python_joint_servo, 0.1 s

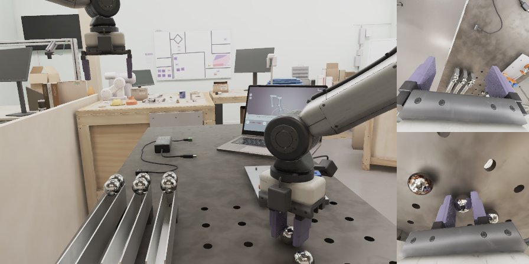R joints -30 44 -30 106 19 -57 98, 131 -326 972, 0 0 -100, -86 -52 0, 31. L joints 74 7 -97 73 77 -77 69, 542 -34 1242, 0 0 -100, 0 -100 0, 94. Torso joints 743. Base. Camera -298 -71 1262, 95 -22 -22, -23 -97 -4
right.servo_j([-0.516, 0.772, -0.531, 1.844, 0.331, -1.002, 1.719])
right.gripper.move(0.031)
left.servo_j([1.297, 0.123, -1.701, 1.282, 1.350, -1.342, 1.204])
left.gripper.move(0.094)
torso.move(0.743)
base.move(0.000, 0.000, 0.000)

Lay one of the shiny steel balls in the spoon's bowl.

right.servo_j([-0.541, 0.830, -0.521, 1.947, 0.344, -1.051, 1.759])
right.gripper.move(0.022)
left.servo_j([1.297, 0.123, -1.700, 1.284, 1.351, -1.342, 1.205])
